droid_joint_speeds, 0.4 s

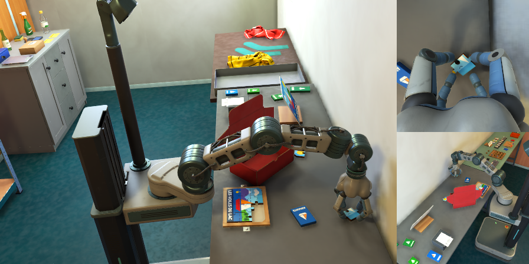R joints 43 -33 57 51 0 71 56, 698 -199 24, 0 0 -100, 41 -91 0, 56, tips 0 -37 157, 37 0 158, 0 37 157, -37 0 157. Torso joints 577. Base. Camera 222 -1209 1022, -1 86 -52, 99 -5 -11

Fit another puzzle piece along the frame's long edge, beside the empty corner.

[0.00, 0.00, 0.00, 0.00, 0.00, 0.00, 0.00, 0.71, 0.000, 0.013, 0.000, -0.014, 0.000, 0.000, 0.000, -0.012, 0.000, 0.012, 0.000, 0.001, 0.000, 0.000, 0.000, 0.000]
